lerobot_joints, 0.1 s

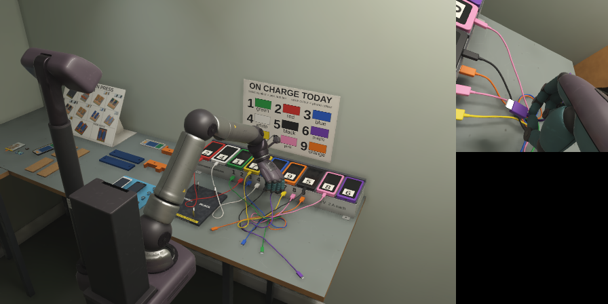R joints 12 38 5 80 -40 77 119, 551 -187 913, -1 0 -100, -37 -93 0, 0, tips 16 38 106, 19 51 108, 7 44 66, -10 42 59, -22 41 54. Torso joints 594. Base. Camera -622 -645 1802, 76 43 -49, 49 -87 0
{"j1.pos": 11.7, "j2.pos": 38.2, "j3.pos": 5.0, "j4.pos": 79.8, "j5.pos": -39.9, "j6.pos": 77.3, "j7.pos": 118.8, "grip.pos": 0, "thumb_x.pos": 16.0, "thumb_y.pos": 38.4, "thumb_z.pos": 106.5, "index_x.pos": 19.2, "index_y.pos": 51.2, "index_z.pos": 107.8, "middle_x.pos": 6.6, "middle_y.pos": 43.9, "middle_z.pos": 66.2, "ring_x.pos": -10.2, "ring_y.pos": 42.1, "ring_z.pos": 59.0, "little_x.pos": -21.8, "little_y.pos": 40.6, "little_z.pos": 53.6, "t1.pos": 593.9, "forward.pos": 0.0, "left.pos": 0.0, "turn_left.pos": 0.0}

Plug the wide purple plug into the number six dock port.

{"j1.pos": 9.9, "j2.pos": 39.4, "j3.pos": 6.5, "j4.pos": 81.0, "j5.pos": -43.9, "j6.pos": 70.4, "j7.pos": 113.9, "grip.pos": 0, "thumb_x.pos": 20.0, "thumb_y.pos": 56.4, "thumb_z.pos": 94.5, "index_x.pos": 23.2, "index_y.pos": 35.2, "index_z.pos": 95.8, "middle_x.pos": 6.5, "middle_y.pos": 43.9, "middle_z.pos": 66.1, "ring_x.pos": -10.2, "ring_y.pos": 42.1, "ring_z.pos": 58.0, "little_x.pos": -21.7, "little_y.pos": 41.3, "little_z.pos": 53.0, "t1.pos": 593.9, "forward.pos": 0.1, "left.pos": 0.0, "turn_left.pos": 0.0}
